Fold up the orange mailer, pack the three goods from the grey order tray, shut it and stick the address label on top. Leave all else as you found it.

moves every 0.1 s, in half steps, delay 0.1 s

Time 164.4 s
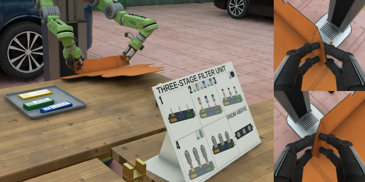C519 R424639744514582555599491488000t518492647i518506645m482506646r482492647e383576777 L488639790443582505520508598000t518508646i518494646m482494646r482508647e469576839

L503502503
hold
Ri500479490r500524487 Lt500484492i500520490m500522488r500478488
hold
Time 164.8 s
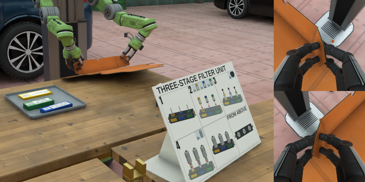C519 R424640744514583554599491489000t518492647i518506645m482506646r482492647e382577779 L488640790444583503520510598000t518508646i518494646m482494646r482508647e467577841

Rt500514493i500482491m500481490r500521489
Rt500506497i500492496m500492496r500509496
Rt500499500i500500499m500501500r500499500
Ri500501500
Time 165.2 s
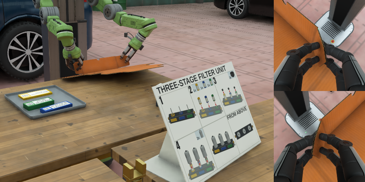C519 R424640744514583554599491489000t519491647i518507646m482507646r482492648e382577779 L488640791444583503520510598000t518508646i518494646m482494646r482508647e467577841

Rt500498500i500501500m500501500r500498500
R498500500498500500500t500498500i500501500m500502500r500498500
Rt500495500i500503500m500505500r500496500
Rt500492500i500510500m500509500r500491499
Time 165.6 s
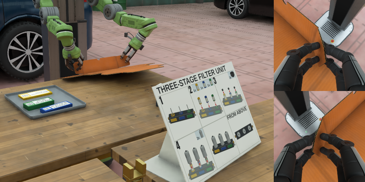C519 R424640744514583553599491489005t519489647i518509646m482509646r482488648e382577779 L488640791444583503520509598000t518509647i518495646m482494646r482508647e467577841

Rr500493498
Rt500496500i500506501r500496499
Li500518490m500521488r500477487
Rm500502500
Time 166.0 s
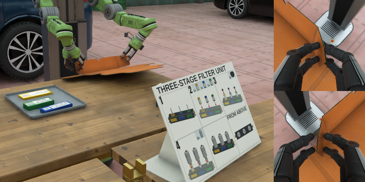C519 R424640744514583553599491489021t519482647i518518646m482517646r482482647e382577779 L488640791444583504520509597000t518509647i518495646m482494646r482508647e467577841

R500498500t500499500i500501500m500502500r500499500
R496472483t500494500i500507500m500508500r500493500
R490442458502504500500t500493500
R491446451510518509500i500506500
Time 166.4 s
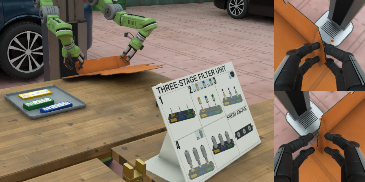C519 R423636741514583553599491489027t519478647i518521647m482521646r482479647e383575778 L488640791444583504520509597000t518508646i518495645m482494646r482508647e467577841

R494472455519536517500e514468442
R498490458523546522500e510486441
R499496461525550525500e507494444 Lt500483491i500518492m500520489
R499496461523550524500
